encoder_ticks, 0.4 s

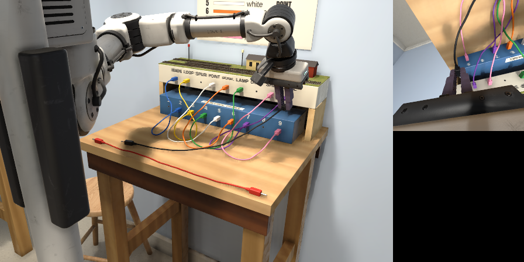R joints -32 99 83 108 -77 -87 -72, 767 -185 139, 41 -2 -91, 7 100 0, 11. Torso joints 630. Base. Camera -59 -447 407, 77 50 -38, 55 -84 1
1679,3170,2987,3276,1167,1055,1225,11,630,0,0,2048

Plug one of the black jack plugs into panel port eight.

1696,3132,3052,3248,1234,1088,1181,0,630,0,0,2048
